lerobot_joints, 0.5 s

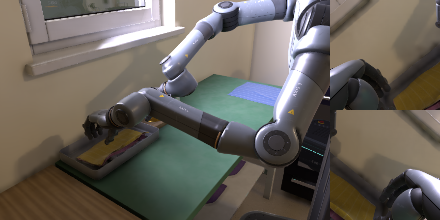R joints 89 3 -94 63 -144 78 -73, 595 150 899, 33 -8 -94, 92 -20 34, 26, tips 17 25 123, 25 68 124, 6 68 124, -14 68 121. L joints 9 38 -6 98 47 -44 -8, 647 333 900, 33 -11 -94, -89 29 -35, 27, tips 17 -25 123, 25 -68 125, 6 -69 125, -14 -68 121. Torso joints 689. Base. Camera 179 952 1344, 34 -84 -43, -93 -37 -3
{"right_j1.pos": 88.8, "right_j2.pos": 2.8, "right_j3.pos": -94.4, "right_j4.pos": 63.0, "right_j5.pos": -144.3, "right_j6.pos": 78.0, "right_j7.pos": -73.0, "right_grip.pos": 27, "right_thumb_x.pos": 17.0, "right_thumb_y.pos": 25.3, "right_thumb_z.pos": 123.5, "right_index_x.pos": 25.5, "right_index_y.pos": 68.3, "right_index_z.pos": 124.5, "right_middle_x.pos": 5.6, "right_middle_y.pos": 67.9, "right_middle_z.pos": 124.4, "right_ring_x.pos": -14.4, "right_ring_y.pos": 67.9, "right_ring_z.pos": 121.1, "left_j1.pos": 9.3, "left_j2.pos": 38.0, "left_j3.pos": -5.9, "left_j4.pos": 97.7, "left_j5.pos": 47.0, "left_j6.pos": -44.3, "left_j7.pos": -8.5, "left_grip.pos": 28, "left_thumb_x.pos": 17.0, "left_thumb_y.pos": -25.1, "left_thumb_z.pos": 123.3, "left_index_x.pos": 25.5, "left_index_y.pos": -68.5, "left_index_z.pos": 124.5, "left_middle_x.pos": 5.6, "left_middle_y.pos": -68.6, "left_middle_z.pos": 124.8, "left_ring_x.pos": -14.5, "left_ring_y.pos": -68.0, "left_ring_z.pos": 120.8, "t1.pos": 689.0, "forward.pos": 0.0, "left.pos": 0.0, "turn_left.pos": 0.0}

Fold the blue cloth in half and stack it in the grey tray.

{"right_j1.pos": 91.4, "right_j2.pos": 6.2, "right_j3.pos": -92.8, "right_j4.pos": 70.2, "right_j5.pos": -141.0, "right_j6.pos": 81.7, "right_j7.pos": -72.5, "right_grip.pos": 62, "right_thumb_x.pos": 17.0, "right_thumb_y.pos": 7.4, "right_thumb_z.pos": 123.5, "right_index_x.pos": 26.7, "right_index_y.pos": 86.1, "right_index_z.pos": 124.5, "right_middle_x.pos": 5.6, "right_middle_y.pos": 86.0, "right_middle_z.pos": 124.5, "right_ring_x.pos": -15.8, "right_ring_y.pos": 86.2, "right_ring_z.pos": 121.1, "left_j1.pos": 7.0, "left_j2.pos": 40.3, "left_j3.pos": -4.2, "left_j4.pos": 104.2, "left_j5.pos": 46.7, "left_j6.pos": -49.8, "left_j7.pos": -4.7, "left_grip.pos": 63, "left_thumb_x.pos": 17.0, "left_thumb_y.pos": -7.2, "left_thumb_z.pos": 123.4, "left_index_x.pos": 27.3, "left_index_y.pos": -86.1, "left_index_z.pos": 124.6, "left_middle_x.pos": 5.6, "left_middle_y.pos": -86.2, "left_middle_z.pos": 124.9, "left_ring_x.pos": -15.8, "left_ring_y.pos": -86.2, "left_ring_z.pos": 120.9, "t1.pos": 689.0, "forward.pos": 0.0, "left.pos": 0.0, "turn_left.pos": 0.0}
